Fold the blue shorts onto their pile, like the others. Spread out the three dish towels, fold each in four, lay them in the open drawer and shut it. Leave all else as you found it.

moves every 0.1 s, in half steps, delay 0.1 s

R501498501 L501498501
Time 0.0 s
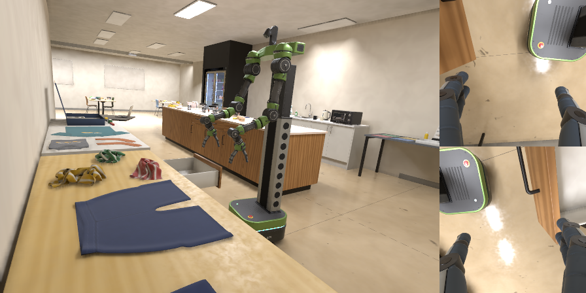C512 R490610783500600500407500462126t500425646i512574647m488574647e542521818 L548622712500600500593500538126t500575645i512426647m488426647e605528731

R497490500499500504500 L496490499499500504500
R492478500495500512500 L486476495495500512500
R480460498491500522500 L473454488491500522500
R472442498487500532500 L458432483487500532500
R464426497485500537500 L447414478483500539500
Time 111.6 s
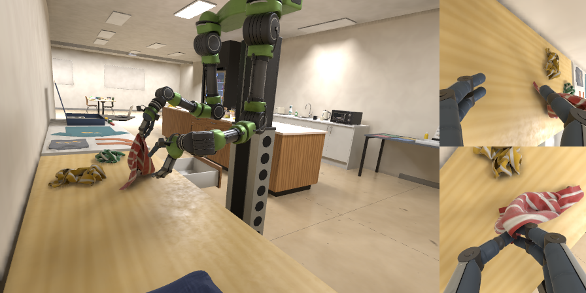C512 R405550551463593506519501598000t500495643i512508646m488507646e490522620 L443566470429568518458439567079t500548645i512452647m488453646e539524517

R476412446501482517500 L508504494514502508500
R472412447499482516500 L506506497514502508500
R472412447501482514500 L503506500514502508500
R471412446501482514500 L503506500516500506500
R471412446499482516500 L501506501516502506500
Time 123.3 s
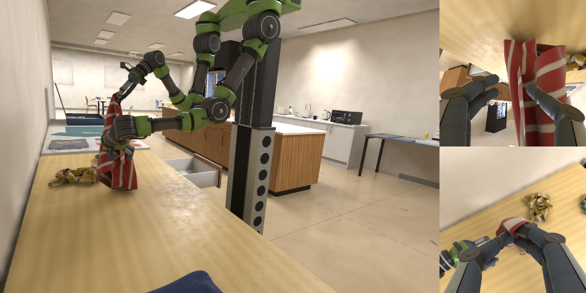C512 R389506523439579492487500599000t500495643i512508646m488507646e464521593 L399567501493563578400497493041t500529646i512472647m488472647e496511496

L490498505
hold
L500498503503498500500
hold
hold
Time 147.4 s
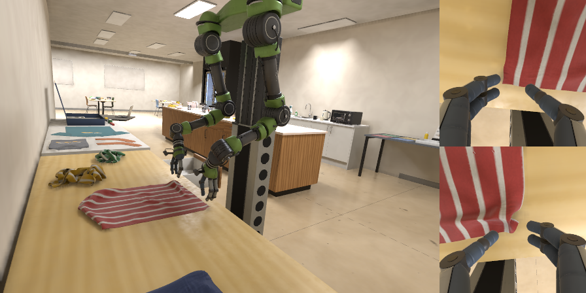C512 R448608571494600496450500586043t500470645i512529646m488530646e510516627 L493609506494600497444499583037t500528645i512473647m488473647e569516539

R505528513t500505499i500496499m500496499 L504524498498500496500t500496499i500504499m500503499
R506538517504500501500t500512497i500490498m500491498 L504534498498500496500t500497500i500503500m500503500
R506542517504500501500t500502500i500499500m500499500 L504538498498500496500t500495499i500505499m500504499
R506542514t500508498i500493499m500493499 L504538498498500496500t500500501i500501500m500501500
R503534508503500500500t500496502i500502501m500501501 L506532500t500501500i500499500
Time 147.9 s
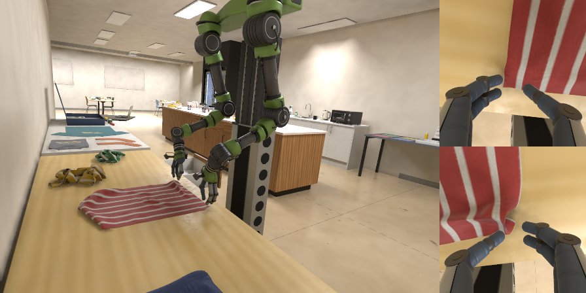C512 R449614574494600499450498586028t500479644i512523645m488523646e510517626 L494614505496600495444502583030t500524645i512477646m488476646e568516537

R502528504m500501501 L503526500
R500524503 L500520500i500499500
R501522501 L500518500
R501518501t500499500 L500516500
R500514500 L501514501
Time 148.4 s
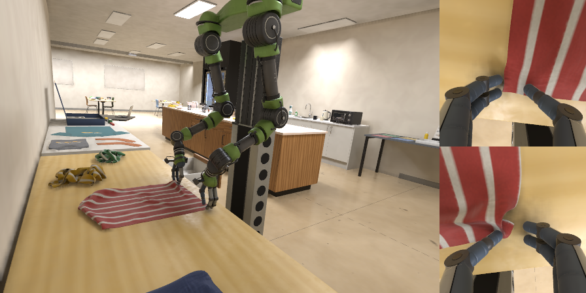C512 R449619575494600500450497586031t500476645i512524646m488524646e508518625 L494619505497600495444503583032t500525645i512476647m488476646e566517535

R500508500t500499500
hold
Lt500500501
Rt500498501
Lt500501501
Rt500497501 Lt500501501
Rt500500501i500498500m500498500
R500506500t500503500i500497500m500497500 Lt500494499i500505499m500504499
Rt500509497i500493498m500492498 L500506500t500487496i500511497m500510497
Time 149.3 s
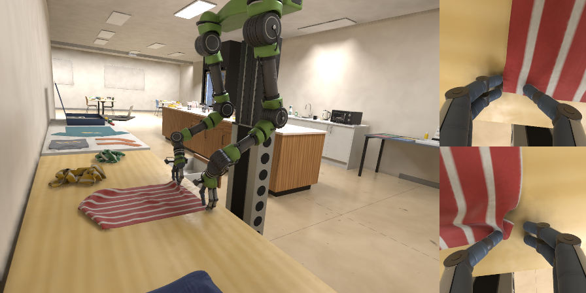C512 R449620574494600499450498586030t500476645i512524646m488524646e508518625 L494620506497600496444502583031t500524645i512476647m488476646e565518535

R501506499t500518494i500487496m500486496 L499506501t500478491i500518494m500517494
Rt500519493i500485495m500485495 L497504503t500477489i500519493m500519493
Rt500518492i500485495m500485495 L497500503t500484492i500514495m500515495
R501500499t500509497i500491498m500490498 L499498504t500494499i500507499m500507499
R503500497t500500502i500498501m500498501 L499498504t500498502i500503501m500503501
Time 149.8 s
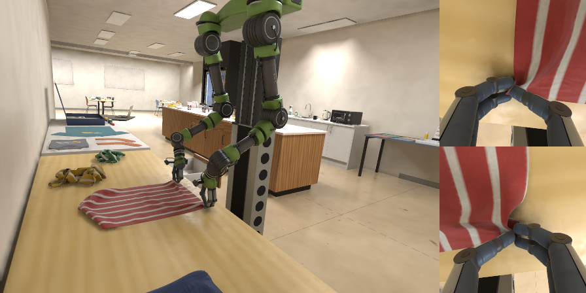C512 R449621574494600500450497586000t500497638i512507641m488506641e507518625 L494621506497600495444502583000t500504637i512493642m488493641e565518534

Rt500499503i500500502 L499500504t500495499i500506498m500505499
R503500497i500499501 Lt500494498m500507498
Rt500503500i500497500m500497500 L497502503t500492497i500509497m500509497
R503500497t500511495i500490496m500490497 L496500504t500487494i500513495m500513495
R503502497t500515491i500486493m500486494 L496500504t500486493i500515494m500514494
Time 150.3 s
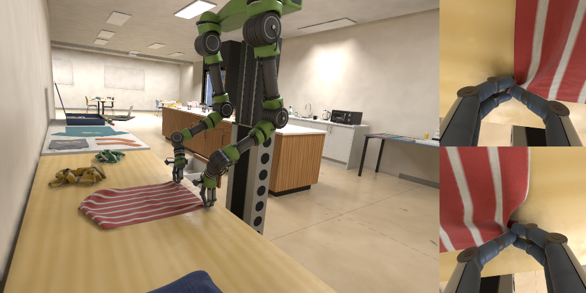C512 R450621574494600500450497586000t500496640i512507644m488506643e507518625 L494621507497600495444503583000t500504640i512493643m488493643e566518534

Rt500515491i500486493m500486493 L497500506t500485492i500515493m500514493
R503502497t500514492i500487494 Li500516493m500515493
hold
Rm500487494
Ri500487494 Lt500484491i500516492
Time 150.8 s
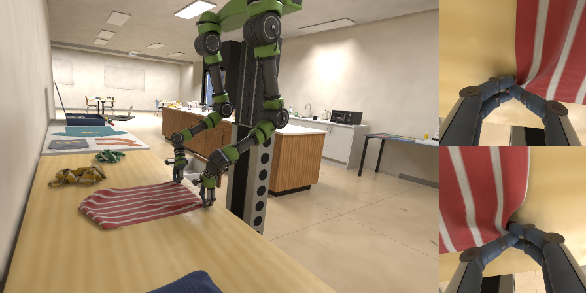C512 R450621573494600500450497586000t500500639i512503643m488503643e506518626 L493621507497600495444503583000t500503640i512494644m488494644e566518533

hold
Rt500493507i500502504m500502504
hold
Rt500496504i500500502m500501503
R499506501t500500503i500497501m500498502
Rt500502501i500496500
